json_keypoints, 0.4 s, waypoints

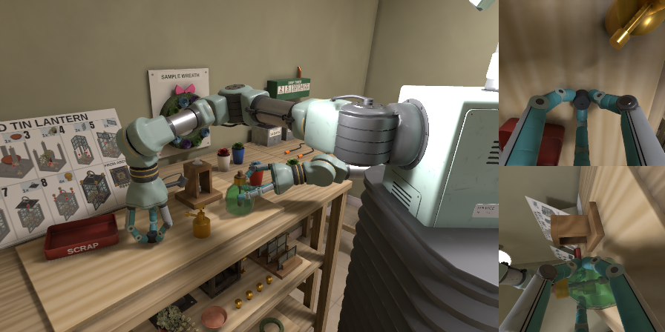R 321 438 76, -1 98 -21, -50 -19 -85, 49, tips 0 -8 147, 9 3 147, -69 39 148. L 132 652 29, 0 0 -100, -35 -94 0, 22, tips 0 19 147, 17 -10 147, -15 -9 147. Base. Camera -471 429 450, 93 -1 -37, 0 -100 2
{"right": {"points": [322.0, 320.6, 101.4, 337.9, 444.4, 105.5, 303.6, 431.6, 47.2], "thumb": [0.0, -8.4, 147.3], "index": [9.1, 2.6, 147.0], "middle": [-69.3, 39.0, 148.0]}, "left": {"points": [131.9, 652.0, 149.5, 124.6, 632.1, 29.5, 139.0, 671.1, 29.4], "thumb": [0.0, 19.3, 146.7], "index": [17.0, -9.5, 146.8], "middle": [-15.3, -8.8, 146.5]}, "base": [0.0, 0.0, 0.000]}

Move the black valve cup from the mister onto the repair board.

{"right": {"points": [322.1, 320.1, 101.4, 334.4, 442.6, 99.4, 307.2, 432.4, 53.1], "thumb": [0.0, -7.9, 146.8], "index": [-4.3, 8.2, 142.2], "middle": [-52.0, 30.3, 152.9]}, "left": {"points": [132.0, 651.2, 151.9, 123.1, 626.6, 32.0, 140.5, 674.9, 31.8], "thumb": [0.0, 24.8, 146.9], "index": [21.3, -12.3, 147.0], "middle": [-19.7, -11.5, 146.8]}, "base": [-0.4, -0.1, -0.001]}
